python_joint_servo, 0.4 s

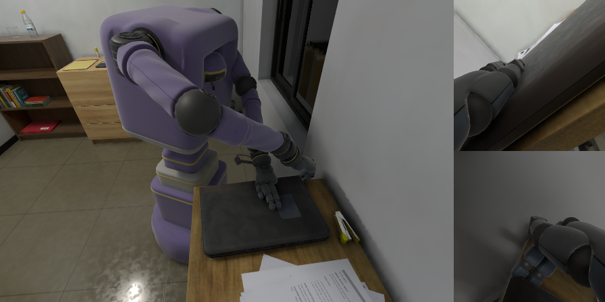R joints 90 33 -121 90 -147 29 -103, 570 -150 18, 4 6 -100, 92 39 6, 0, tips 44 84 67, 26 41 107, 7 41 107. L joints 50 -18 -85 44 -4 -14 53, 471 -252 -25, 24 -37 -90, -51 74 -44, 24, tips 46 -90 63, 26 -129 85, 7 -129 85. Torso joints 310. Camera 551 -752 569, -31 73 -61, 93 38 -3
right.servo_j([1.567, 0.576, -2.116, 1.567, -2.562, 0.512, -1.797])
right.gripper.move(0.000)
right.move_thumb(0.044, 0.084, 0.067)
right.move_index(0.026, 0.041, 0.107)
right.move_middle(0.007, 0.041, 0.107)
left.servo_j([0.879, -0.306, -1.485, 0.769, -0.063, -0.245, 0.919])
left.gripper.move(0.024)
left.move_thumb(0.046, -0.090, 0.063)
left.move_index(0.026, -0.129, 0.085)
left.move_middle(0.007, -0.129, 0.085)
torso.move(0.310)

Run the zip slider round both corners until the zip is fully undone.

right.servo_j([1.555, 0.579, -2.097, 1.583, -2.570, 0.535, -1.796])
right.move_index(0.026, 0.037, 0.105)
right.move_middle(0.007, 0.037, 0.105)
left.servo_j([0.889, -0.327, -1.530, 0.708, -0.016, -0.246, 0.909])
left.gripper.move(0.010)
left.move_thumb(0.045, -0.089, 0.064)
left.move_index(0.026, -0.121, 0.093)
left.move_middle(0.007, -0.120, 0.094)
